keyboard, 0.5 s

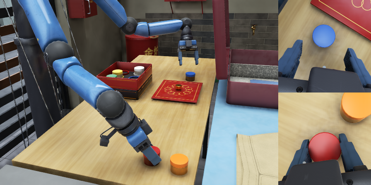R 22 498 682, 50 85 15, 27 1 -96, 52. L 259 437 1424, 2 85 -52, -100 0 -4, 78. Base. Camera 526, -1 39 92, 100 4 0

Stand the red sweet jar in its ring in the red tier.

R> a5 r68 w34 q3 x10
